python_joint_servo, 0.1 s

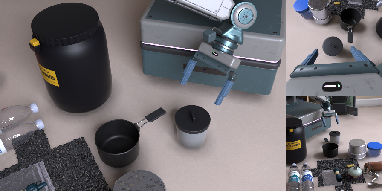R joints 41 107 37 125 13 -92 140, 409 16 163, 55 -29 -78, -47 -88 0, 110. Torso joints 112. Camera 1109 100 833, -67 -24 -70, -30 95 -5
arm.servo_j([0.710, 1.871, 0.646, 2.185, 0.231, -1.603, 2.443])
arm.gripper.move(0.110)
torso.move(0.112)

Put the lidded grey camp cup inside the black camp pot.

arm.servo_j([0.704, 1.879, 0.650, 2.155, 0.231, -1.582, 2.437])
